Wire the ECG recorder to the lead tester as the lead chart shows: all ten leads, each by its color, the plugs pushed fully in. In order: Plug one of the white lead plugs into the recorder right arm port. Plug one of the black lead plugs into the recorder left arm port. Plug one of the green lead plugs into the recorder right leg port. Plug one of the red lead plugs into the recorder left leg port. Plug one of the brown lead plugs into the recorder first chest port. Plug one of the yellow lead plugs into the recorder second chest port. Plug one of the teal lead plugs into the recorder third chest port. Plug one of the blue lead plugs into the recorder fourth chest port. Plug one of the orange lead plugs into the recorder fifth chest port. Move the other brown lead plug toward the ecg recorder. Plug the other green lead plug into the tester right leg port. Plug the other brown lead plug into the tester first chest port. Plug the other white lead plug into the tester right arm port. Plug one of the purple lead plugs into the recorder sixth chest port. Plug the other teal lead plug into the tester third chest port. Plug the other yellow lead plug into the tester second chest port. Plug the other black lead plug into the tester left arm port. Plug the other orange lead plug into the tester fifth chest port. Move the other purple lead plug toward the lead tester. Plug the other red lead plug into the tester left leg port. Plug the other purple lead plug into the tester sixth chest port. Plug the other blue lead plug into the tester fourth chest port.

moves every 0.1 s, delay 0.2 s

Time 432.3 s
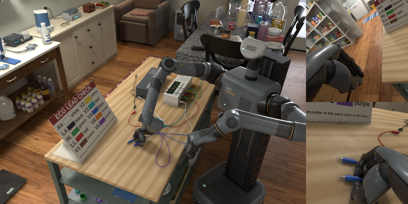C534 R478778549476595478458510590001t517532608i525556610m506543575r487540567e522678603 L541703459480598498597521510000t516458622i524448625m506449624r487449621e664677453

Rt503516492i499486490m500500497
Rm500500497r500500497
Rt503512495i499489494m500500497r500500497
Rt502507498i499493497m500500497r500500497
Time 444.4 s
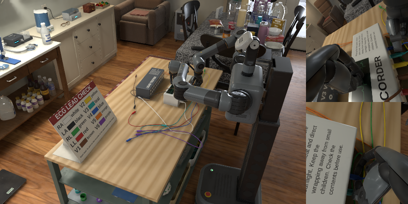C534 R575770692455585473563552558002t515533606i525559609m506545563r486543557e656676706 L542752682501600501495501400000t516458621i524448624m506449624r487449621e541697568

R505485503500501500500t502498501i500504500m500499507r500498507e512500496 L489467477501496500500t505477489e490481475
R506470507501503499500i500499500m500500506r500499505e522505493 L482463468502493500500e486480465
R507454506503509498500i500498500 L477464461502490500500
R508443501504516497500 L473466456502489500500t504485493i499512495m500506497
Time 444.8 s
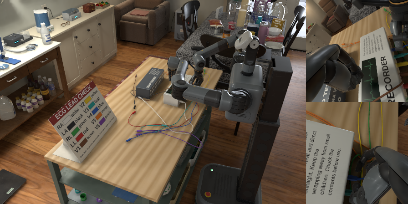C534 R576766693455585474563552558012t516527607i526567609m506543571r487540564e659676705 L538740675500600503500503400000t515454621i524449624m506449625r487449621e538692561

R519445493505521495500r500500501 L470471452502488500500t503492497i499507497m500504498
R530455485506523493500 L469475451503487500500t501500500i500503499m500501500
R543475479506524493500e518509493 L469478450503486500500t501503501i500501500m500500501e502490449
R550497477505524493500e522512490 L469480451502486501500i500501500e505489452
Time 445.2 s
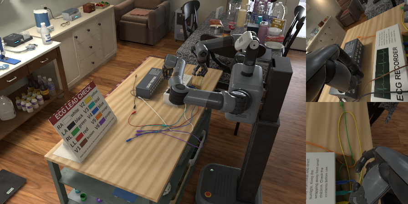C534 R583743693455589490579545543011t517527607i526566609m506544574r487540566e668678702 L526726656499600507517507402000t515455621i524448625m506448625r487449621e534685541

R541515482503521493500e513506493 L469482451502486501500t500502500i500501500e508491454
R525524489502516494500 L468483451502486501500m500500499e511493456
R512518494501509496500 L466484450502486501500e514494457
R503507498 L467485450502487501500e516494460
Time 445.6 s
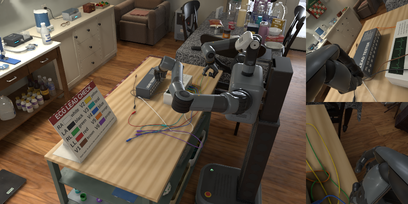C534 R601744685464593510592534518011t517527607i526566609m506544574r487540567e676681698 L513717634495599512537512408000t515458622i524448625m506448626r487449621e535682519

L469484450502487501500t501499500m500501500e517495464
L469483451502488501500e518496467
L470485452502489501500e519495471
R500500500 L470486454501490502500e519494474
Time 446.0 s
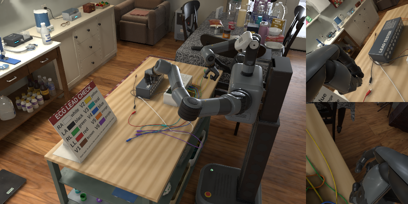C534 R603747684466593512594532513011t517527607i526566609m506544574r487540567e675681698 L498710612491599514554517418000t515459622i524448625m506448625r487449621e542679501

L476488461501493502500m500501499
L482491470501495501500
L490496483i500501499
hold
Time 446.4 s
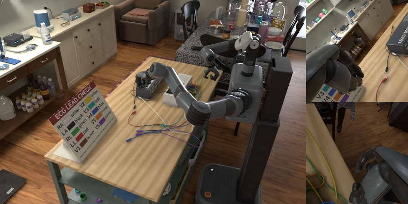C534 R603747684466593512594532513011t517527607i526566609m506544574r487540567e675681698 L487704594487598516564520426000t515459622i524448625m506448625r487449621e550677490

Lm500502500
hold
Lm500502499
B500500504
